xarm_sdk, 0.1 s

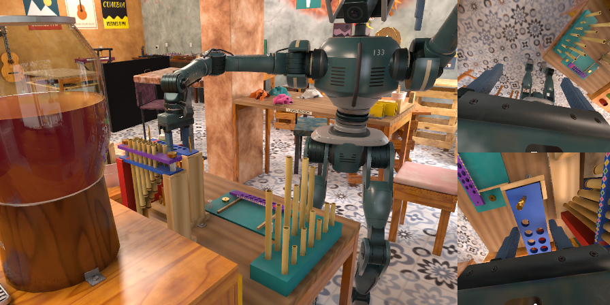R 470 -542 255, 0 0 -100, 92 -39 0, 55. L 492 162 612, 0 0 -100, 0 -100 0, 110. Base. Camera 1423 -69 615, -90 -28 -34, -29 96 -2
right.set_servo_cartesian([469.6, -541.6, 255.1, 179.9, -0.2, 66.9])
right.set_gripper_position(428)
left.set_servo_cartesian([491.7, 161.8, 612.3, 180.0, 0.0, 0.0])
left.set_gripper_position(850)
base.move(0.0, 0.0, 0.0)

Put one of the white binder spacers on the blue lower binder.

right.set_servo_cartesian([469.6, -541.6, 260.6, 179.9, -0.1, 66.9])
right.set_gripper_position(485)
base.move(0.0, 0.1, 0.0)
